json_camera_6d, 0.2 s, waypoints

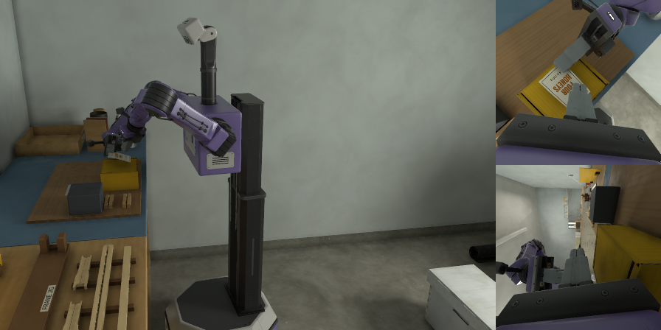R -565 -53 1886, 24 33 -91, -22 93 28, 0. L -499 -71 1870, -46 62 64, 66 -25 71, 0. Base. Camera 741, 2 -94 -34
{"right": {"position": [-0.565, -0.053, 1.886], "rotation": [-0.946, -0.136, -0.295, -0.223, 0.932, 0.285], "gripper": 0.000}, "left": {"position": [-0.499, -0.071, 1.870], "rotation": [-0.598, -0.744, 0.299, 0.660, -0.245, 0.711], "gripper": 0.000}, "base": [0.000, 0.000, 0.000]}

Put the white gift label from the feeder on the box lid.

{"right": {"position": [-0.564, -0.053, 1.886], "rotation": [-0.945, -0.135, -0.297, -0.223, 0.933, 0.284], "gripper": 0.000}, "left": {"position": [-0.499, -0.072, 1.870], "rotation": [-0.598, -0.743, 0.299, 0.660, -0.245, 0.711], "gripper": 0.005}, "base": [0.000, 0.000, 0.000]}
